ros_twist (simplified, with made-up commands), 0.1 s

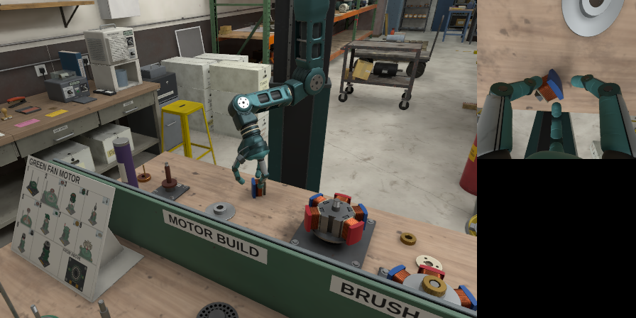R 267 -134 821, 0 0 -100, -72 -69 0, 55, tips 0 -36 152, 32 18 153, -31 18 153. Base. Camera 1159 -12 1383, -87 -17 -47, -17 98 -3

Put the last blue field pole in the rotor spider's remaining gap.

twist: {linear: {x: 0.000, y: -0.001, z: -0.047}, angular: {x: 0.00, y: 0.00, z: 0.00}}
gripper: {position: 0.043}
thumb: {thumb_x: 0.000, thumb_y: 0.038, thumb_z: -0.015}
index: {index_x: -0.053, index_y: -0.032, index_z: -0.020}
middle: {middle_x: 0.052, middle_y: -0.031, middle_z: -0.020}
cmd_vel: {linear: {x: 0.000, y: 0.000}, angular: {z: 0.00}}
